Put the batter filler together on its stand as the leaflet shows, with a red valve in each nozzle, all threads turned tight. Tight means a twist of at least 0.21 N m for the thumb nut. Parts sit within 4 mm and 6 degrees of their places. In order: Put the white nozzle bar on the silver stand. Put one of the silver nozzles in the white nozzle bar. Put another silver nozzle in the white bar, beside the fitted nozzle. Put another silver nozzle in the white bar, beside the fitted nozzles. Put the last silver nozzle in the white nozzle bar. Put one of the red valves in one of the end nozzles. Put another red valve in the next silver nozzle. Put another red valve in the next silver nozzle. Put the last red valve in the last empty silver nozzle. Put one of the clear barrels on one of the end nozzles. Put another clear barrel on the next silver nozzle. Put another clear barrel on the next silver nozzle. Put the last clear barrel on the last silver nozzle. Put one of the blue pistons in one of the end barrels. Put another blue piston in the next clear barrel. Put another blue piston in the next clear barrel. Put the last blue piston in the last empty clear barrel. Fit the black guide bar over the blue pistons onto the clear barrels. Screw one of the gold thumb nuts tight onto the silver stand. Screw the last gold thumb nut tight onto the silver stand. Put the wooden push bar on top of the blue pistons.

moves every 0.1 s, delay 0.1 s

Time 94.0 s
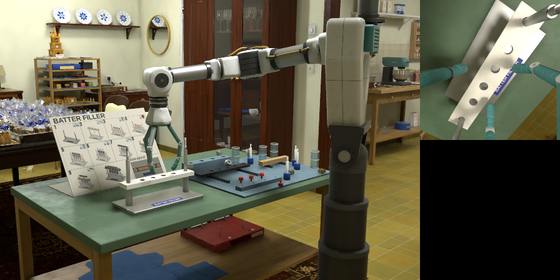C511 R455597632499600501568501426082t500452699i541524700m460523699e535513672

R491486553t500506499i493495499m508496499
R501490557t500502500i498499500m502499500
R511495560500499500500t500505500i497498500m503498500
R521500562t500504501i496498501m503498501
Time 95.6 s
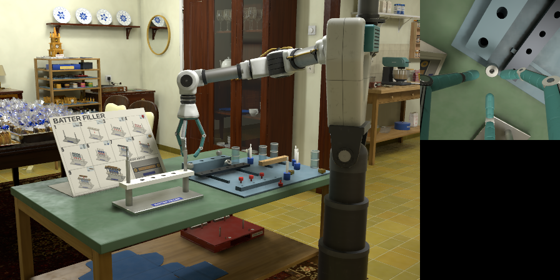C511 R478604701500600499570499429038t500474699i521512699m478513699e566515699

Rt500499501i503501501m498501501
hold
hold
R503506500
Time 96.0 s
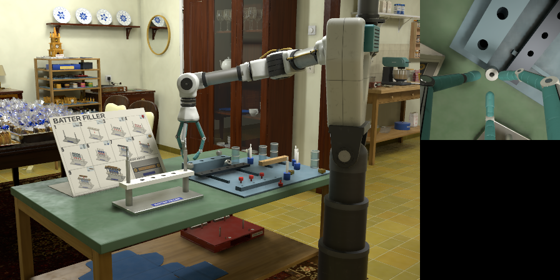C511 R478606701500600500570499429035t500476700i520511699m479512699e566515699

R505513502i501501500
R505518502
R504519501
R502513500
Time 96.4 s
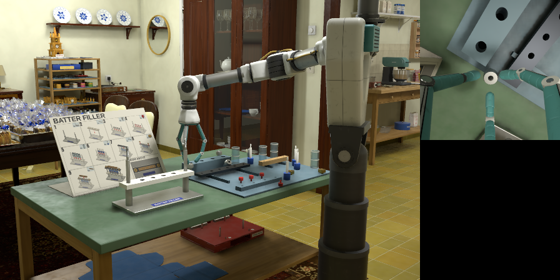C511 R479610702501600500570499429037t500475700i522512700m479512699e566517698

R501507499
hold
Rt500504500i497498500m502499500
Rt500506500i495497500m504498500
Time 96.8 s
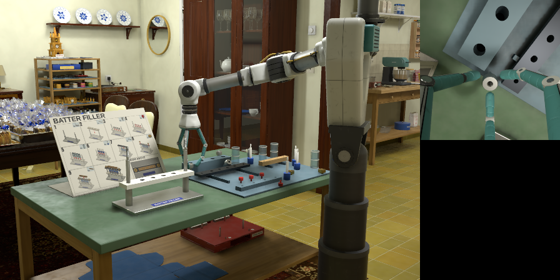C511 R479613702500600500570499429037t500475700i522513700m479512699e566519698

Rt500506500
Rt500506500i495497500m504498500
Rt500506500i495497500m504498501
Rt500502500i495497500
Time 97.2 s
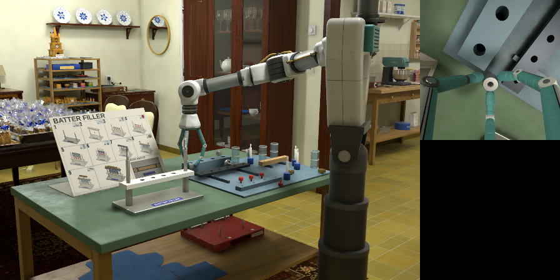C511 R479613702500600500570499429025t500482700i517510700m483510699e566519698

Rt500504498i496497498m504498498
Rt500508497i491494496m509494496
Rt500512496i486492494m514492494
hold
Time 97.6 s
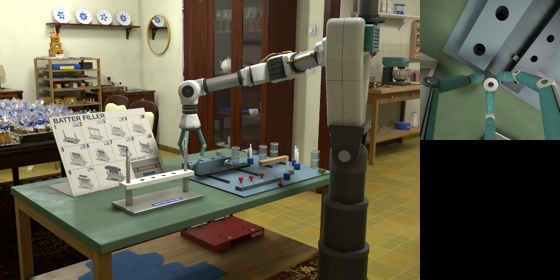C511 R479613702500600500570499429022t500484700i516509700m484510699e566519698

Rt500511496
R501496498i487491495
R501492498
R501484499
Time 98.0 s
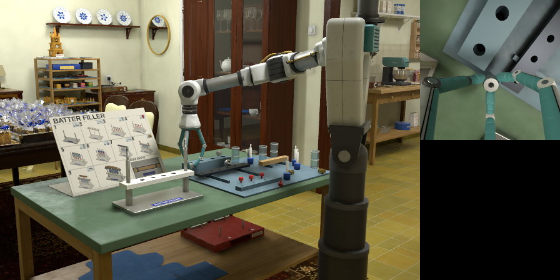C511 R479613702500600500570499429021t500485699i515509699m484510699e566519698

R501478499
R500480499
R500486498
R500493498
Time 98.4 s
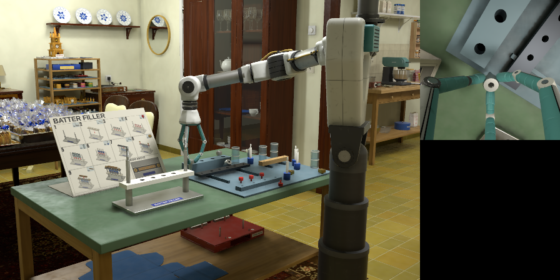C511 R479608702500600500570500429021t500485699i515509699m484510699e567516699

hold
hold
R497486490
R492476479
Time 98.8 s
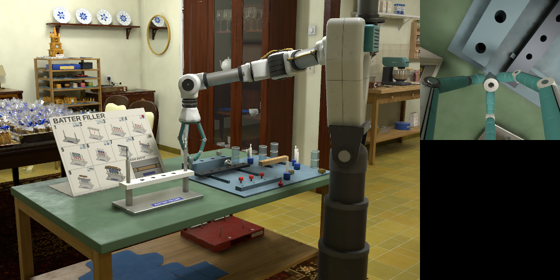C511 R479607702500600500570499429021t500485699i515509699m484510699e567516699

R484472462500499500500
R479476449499499499500
R475480440
R473483436499500499500e468494479
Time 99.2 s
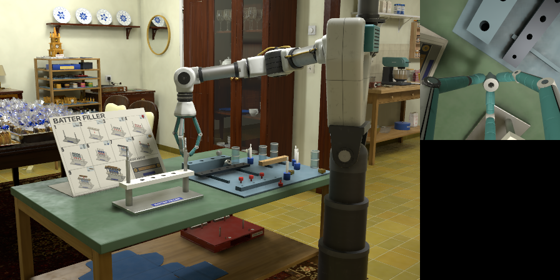C511 R474600691501600499571499429021t500485699i515509699m484510699e563513698

R473483435
R473483435t500510497i486491494m514492494
R473484435499500499500
R473484435
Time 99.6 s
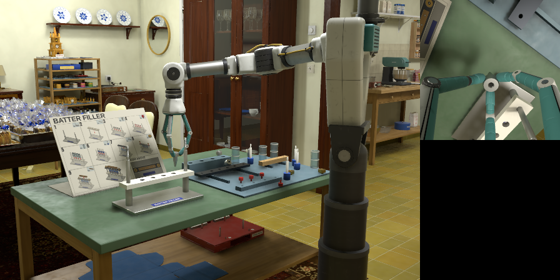C511 R466595671501600499571498429021t500485699i515509699m484510699e553511691

R473484434
R473483434499500500500
R473484434
R473484435499500500500
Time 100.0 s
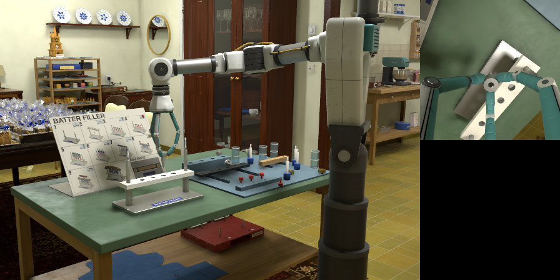C511 R457590651502600497571497429021t500485699i515509699m484510699e542510680

R473484434
R473485436499500500500
R476490441
R480499450
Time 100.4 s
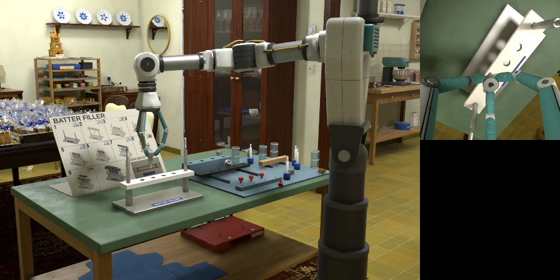C511 R448586631503600496571495429021t500485699i515509699m484510699e531508666

R487510466500500500500
R494518482
R498516493
hold
